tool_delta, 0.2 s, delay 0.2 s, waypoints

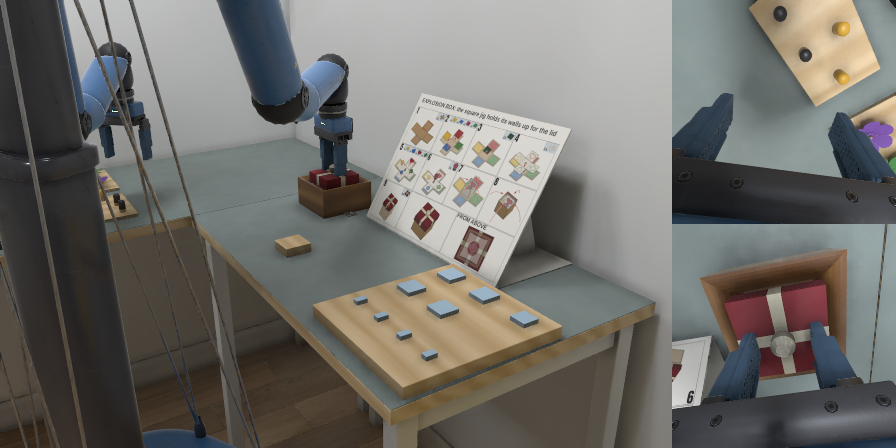R -18 438 1448, 0 100 0, -50 0 87, 50. L -516 405 1507, 0 100 0, -96 0 28, 94. Base. Camera 533, -1 37 93, 100 3 0

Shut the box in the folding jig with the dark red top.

R514499469500500501501 L500499500 B501500500
